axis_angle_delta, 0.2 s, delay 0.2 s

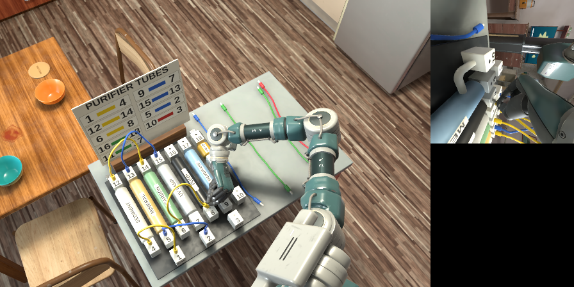R 390 -217 879, 23 76 -61, -95 31 3, 0, tips 16 44 122, 17 52 123, 7 45 63, -10 43 56, -22 42 51. Base. Camera 132 190 2092, 25 -43 -87, -87 -49 -1

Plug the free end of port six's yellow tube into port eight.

position: 0.4 0.0 -1.3; rotation: -0.91 -0.40 0.12 0.1; thumb: -0.1 -0.6 0.3; index: -0.2 0.5 0.3; middle: -0.1 -0.1 1.1; ring: 0.1 -0.3 1.0; little: 0.1 -0.2 0.8
base: 0.0 0.0 0.0
